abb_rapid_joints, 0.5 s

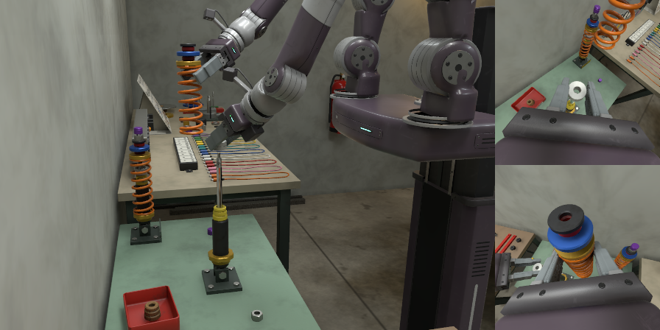R joints 8 -13 45 107 111 30 46, 508 -150 1179, 75 36 -55, 43 -90 0, 58. L joints -7 1 61 93 114 38 29, 471 8 1050, 48 -63 -61, -80 -61 0, 32. Torso joints 795. Base. Camera 616 970 1274, -21 -94 -28, -98 21 0
T_ROB_R: MoveAbsJ [8.1,-12.7,45.2,107.4,111.3,29.6,46.0], vmax, fine, tool0;
T_ROB_R: g_MoveTo 57.9;
T_ROB_L: MoveAbsJ [-7.4,1.4,60.9,93.0,113.7,38.0,29.2], vmax, fine, tool0;
T_ROB_L: g_MoveTo 32.5;
Set_torso [794.7];
Set_base [0.0,0.0,0.0];

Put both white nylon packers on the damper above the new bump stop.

T_ROB_R: MoveAbsJ [8.2,-12.7,45.3,107.3,111.4,29.9,45.9], vmax, fine, tool0;
T_ROB_R: g_MoveTo 47.6;
T_ROB_L: MoveAbsJ [-7.4,9.3,68.0,84.2,120.9,41.0,20.0], vmax, fine, tool0;
T_ROB_L: g_MoveTo 0.4;
Set_base [-0.1,0.0,0.0];
